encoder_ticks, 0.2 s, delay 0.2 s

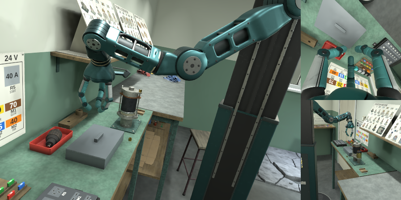R joints 53 43 62 -42 -107 -91, 334 -451 204, 0 -2 -100, 90 44 -1, 26, tips 0 -21 152, 18 10 152, -19 11 153. Torso joints 812. Base. Camera 821 -28 462, -86 -41 -31, -47 86 18
2648,2540,2749,1570,826,1014,26,0,-21,152,18,10,152,-19,11,153,812,0,0,2048

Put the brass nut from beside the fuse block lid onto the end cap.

2744,2482,2733,1589,799,1141,26,0,-22,153,18,10,152,-19,11,153,812,0,0,2048
